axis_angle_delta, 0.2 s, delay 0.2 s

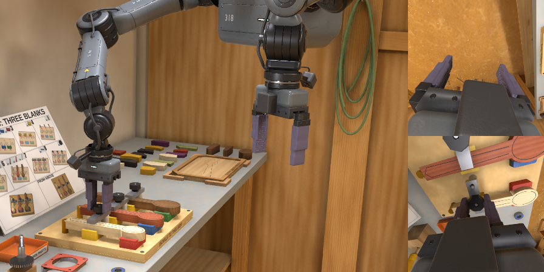R 439 -123 956, 0 0 -100, -53 85 0, 32. L 317 378 1194, 0 0 -100, 0 -100 0, 94. Base. Camera 1069 1159 1456, -58 -78 -22, -81 59 4

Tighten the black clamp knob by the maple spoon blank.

right position: 0.1 0.0 -0.1; rotation: 0.00 0.00 -1.00 51.5; gripper: 0.0
left position: 0.0 0.0 0.0
base: 0.0 0.0 0.0
